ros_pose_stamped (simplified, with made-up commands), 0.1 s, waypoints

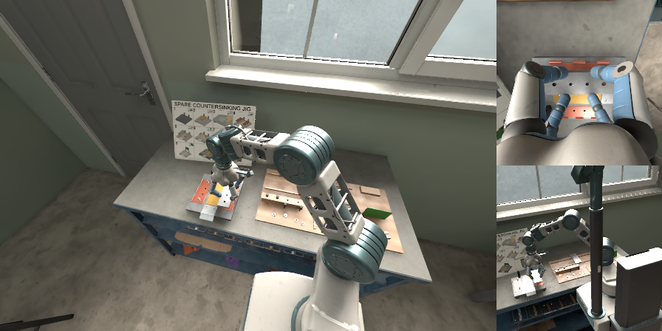R 428 371 81, 0 0 -100, -70 71 0, 58, tips 0 -40 157, 40 0 158, 0 37 158, -38 0 157. Base. Camera 17 182 728, 65 16 -74, 24 -97 0
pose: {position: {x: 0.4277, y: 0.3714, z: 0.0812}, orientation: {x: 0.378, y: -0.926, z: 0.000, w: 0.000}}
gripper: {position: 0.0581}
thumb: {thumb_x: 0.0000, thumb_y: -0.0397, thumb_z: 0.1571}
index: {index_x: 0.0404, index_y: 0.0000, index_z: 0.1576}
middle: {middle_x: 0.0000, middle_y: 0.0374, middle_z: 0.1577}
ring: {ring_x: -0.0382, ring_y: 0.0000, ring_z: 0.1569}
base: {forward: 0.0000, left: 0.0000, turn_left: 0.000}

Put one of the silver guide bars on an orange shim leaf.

pose: {position: {x: 0.4277, y: 0.3715, z: 0.0800}, orientation: {x: 0.378, y: -0.926, z: 0.000, w: 0.000}}
gripper: {position: 0.0433}
thumb: {thumb_x: 0.0000, thumb_y: -0.0114, thumb_z: 0.1454}
index: {index_x: -0.0011, index_y: 0.0000, index_z: 0.1376}
middle: {middle_x: 0.0000, middle_y: 0.0002, middle_z: 0.1380}
ring: {ring_x: -0.0001, ring_y: 0.0000, ring_z: 0.1381}
base: {forward: 0.0002, left: 0.0000, turn_left: -0.001}
